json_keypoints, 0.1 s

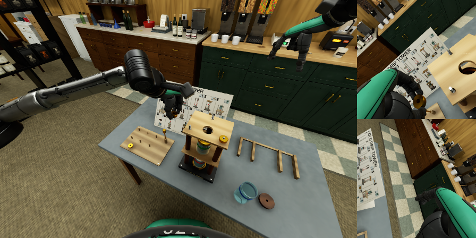R 558 -368 1209, 3 -12 -99, 95 32 -1, 95, tips 15 -9 124, 24 102 126, 6 102 126, -10 40 66, -21 39 60. L 439 19 1074, -1 0 -100, -88 47 1, 20, tips 15 -28 124, 24 -63 126, 6 -63 125, -10 -43 56, -22 -42 51. Base. Head 0 43. Camera 103 0 1389, 70 0 -72, 0 -100 0
{"right": {"points": [554.7, -354.0, 1328.1, 503.5, -386.9, 1209.7, 612.9, -350.1, 1208.4], "thumb": [14.7, -8.6, 124.1], "index": [24.1, 101.8, 125.6], "middle": [6.4, 102.1, 125.6], "ring": [-9.6, 39.9, 65.7], "little": [-21.1, 39.3, 59.9]}, "left": {"points": [440.2, 18.2, 1193.9, 421.7, 28.2, 1074.0, 457.2, 9.1, 1073.7], "thumb": [15.0, -27.8, 124.0], "index": [24.0, -63.2, 125.6], "middle": [6.4, -63.1, 125.0], "ring": [-9.9, -43.2, 55.7], "little": [-21.9, -41.6, 50.6]}, "base": [0.0, 0.0, 0.000], "head": [0.002, 0.752]}

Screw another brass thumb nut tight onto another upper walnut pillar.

{"right": {"points": [554.7, -354.5, 1328.5, 503.5, -387.3, 1210.0, 613.0, -350.4, 1208.8], "thumb": [14.8, -8.4, 124.4], "index": [24.2, 101.5, 125.0], "middle": [6.5, 102.2, 125.6], "ring": [-9.7, 40.7, 64.9], "little": [-20.9, 39.3, 60.0]}, "left": {"points": [446.0, -36.1, 1203.6, 434.7, -29.9, 1083.6, 457.6, -41.7, 1083.6], "thumb": [16.0, -36.7, 122.1], "index": [23.0, -57.8, 124.6], "middle": [6.3, -60.5, 123.8], "ring": [-10.3, -42.6, 56.0], "little": [-21.6, -41.6, 50.5]}, "base": [0.1, -0.1, 0.000], "head": [-0.001, 0.750]}
